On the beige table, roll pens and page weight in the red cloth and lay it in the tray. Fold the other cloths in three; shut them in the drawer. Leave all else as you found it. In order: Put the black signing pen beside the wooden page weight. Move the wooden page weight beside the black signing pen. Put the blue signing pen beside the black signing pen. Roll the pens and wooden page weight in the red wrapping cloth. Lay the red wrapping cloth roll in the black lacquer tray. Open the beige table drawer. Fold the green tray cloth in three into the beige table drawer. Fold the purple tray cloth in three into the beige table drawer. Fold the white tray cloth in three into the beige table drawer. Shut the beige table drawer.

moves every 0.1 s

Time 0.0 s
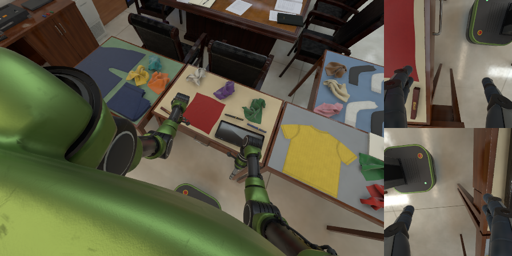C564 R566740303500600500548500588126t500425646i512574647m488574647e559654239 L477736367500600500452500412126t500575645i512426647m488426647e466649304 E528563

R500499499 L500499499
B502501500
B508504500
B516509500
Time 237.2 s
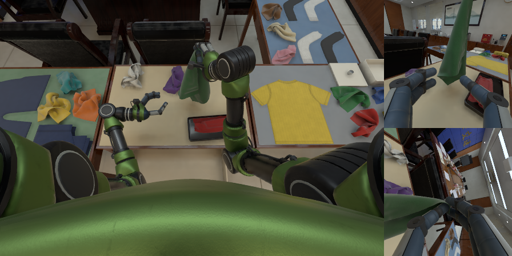C569 R507609369467524591516406531000t500494646i512504648m488503647e545649276 L462665349576514564565500424044t500531645i512470647m488470646e444655248 E500569

hold
hold
hold
hold
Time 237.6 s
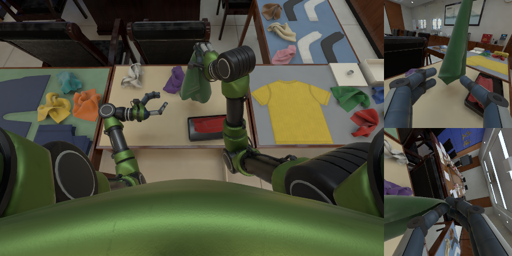C569 R507609369467524591516406531000t500494646i512504648m488503647e545649276 L462665349576514564565500424044t500531645i512470647m488470646e444655248 E500569

hold
hold
hold
hold
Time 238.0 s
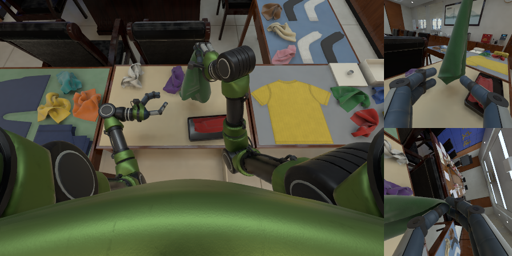C569 R507609369467524591516406531000t500494646i512504648m488503647e545649276 L462665349576514564565500424044t500531645i512470647m488470646e444655248 E500569

hold
hold
hold
hold
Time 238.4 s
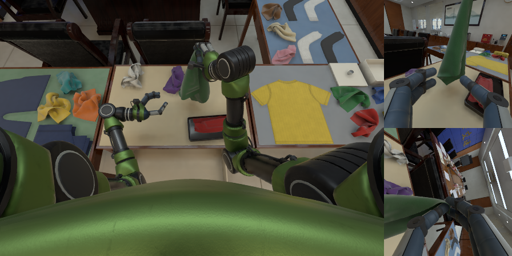C569 R507609369467524591516406531000t500494646i512504648m488503647e545649276 L462665349576514564565500424044t500531645i512470647m488470646e444655248 E500569

hold
hold
hold
R501498499496502506500 L500501500
R501498499492504513500 L501503501501500499500
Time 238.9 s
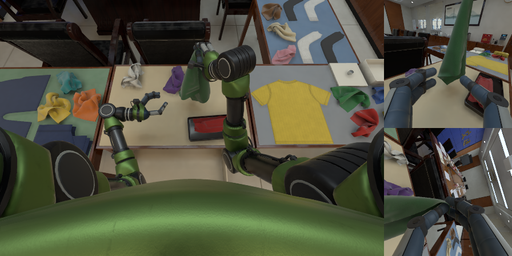C569 R507609369467525591519407533000t500494646i512504648m488503647e545649277 L462665350576514564565500424044t500531645i512470647m488470646e444655248 E500569

R502497499488505518500 L501504502
R502498499487506519500 L501505502
R503497499486506519500 L501505502
R502497499486506520500 L501505502
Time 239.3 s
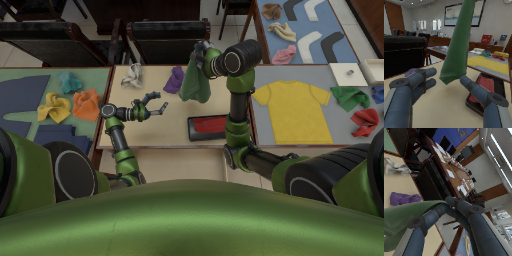C569 R507609369467532589541420543000t500494646i512504648m488503647e546648280 L462667350576513564565500424044t500531645i512470647m488470646e444655249 E500569

R503496499486506520500 L501505502501500499500
R502497499487506520500 L501505502
R503497499487506520500 L501506502
R502497499487506520500 L501505502501500499500
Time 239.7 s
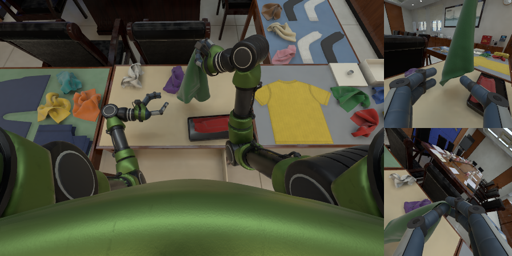C569 R508608369466537586560439551000t500494646i512504648m488503647e547647282 L463669351576511564565500424044t500531645i512470647m488470646e444655250 E500569

R503497499486506520500 L501505502
R502497499486506520500 L501505501
R503497499487506520500 L500505502
R502497499487506520500 L500505502501500499500
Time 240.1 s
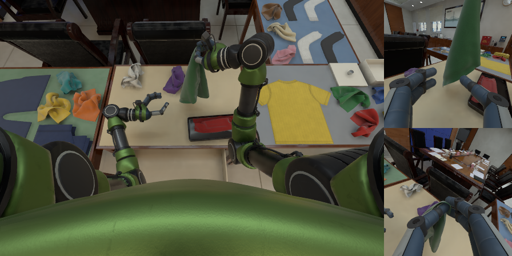C569 R508607369463543582575462554000t500494646i512504648m488503647e550647283 L463670352576510564565500424044t500531645i512470647m488470646e443655251 E500569

R503498499487506520500 L501505502
R502498499487505520500 L501505502
R503498499487505520500 L501505502
R502497499487505519500 L500505501501500500500
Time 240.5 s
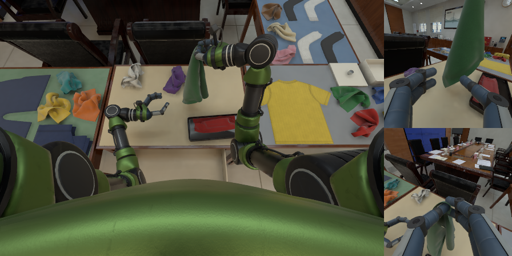C569 R509607369458546578584489552000t500494646i512504648m488503647e552648283 L463672353576509564565500424044t500531645i512470647m488470646e443654252 E500569

R502498499491504514500 L500503501
L500502500
hold
hold
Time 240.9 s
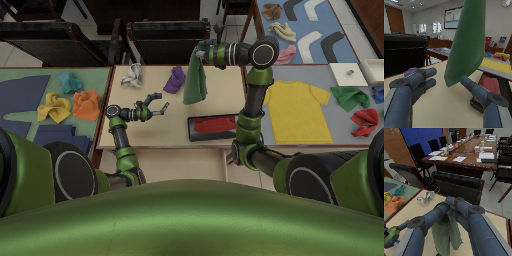C569 R509607369455546576586500551000t500495646i512504648m488503647e553648282 L463673354576509564564500424044t500531645i512470647m488470646e442654253 E500569

hold
hold
hold
hold
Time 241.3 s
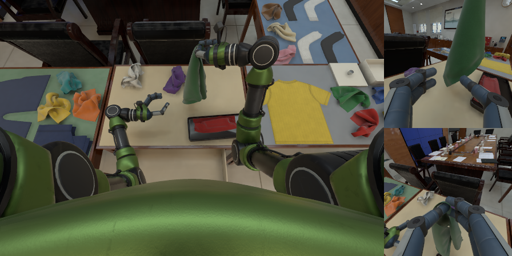C569 R509607369455546577586500550000t500495646i512504648m488503647e553648281 L463673354576509564565500424044t500531645i512470647m488470646e442654253 E500569

hold
hold
hold
R501499499499500500500
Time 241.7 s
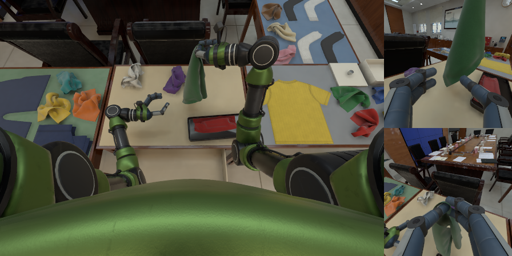C569 R509607369455546577586500550000t500495646i512504648m488503647e553648281 L463673354576509564565500424044t500531645i512470647m488470646e442654253 E500569

hold
hold
hold
hold
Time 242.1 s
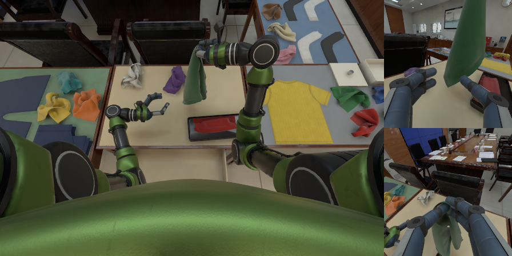C569 R509607369455547576586500550000t500495646i512504648m488503647e553648282 L463673354576509564565500424044t500531645i512470647m488470646e442654253 E500569

hold
hold
R500500499509497493500
R499500499517493485500
R499500498524489479500
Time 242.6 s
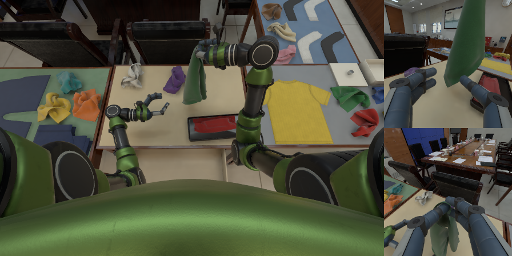C569 R509607369456544578585491553000t500495646i512504648m488503647e553648281 L463673354576509564565500424044t500531645i512470647m488470646e442654253 E500569

R499500498526488478500
R500501498526487477500
R500501498526488476500
R500500498525489473500
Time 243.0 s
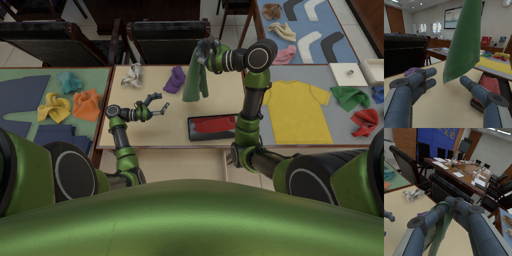C569 R509607369455531583570454555000t500495646i512503648m488503647e552649279 L463673354576509564564500424044t500531645i512470647m488470646e442654253 E500569

R499500498525490470500
R498500498524491468500
R498500498524491467500
R499500498523491466500
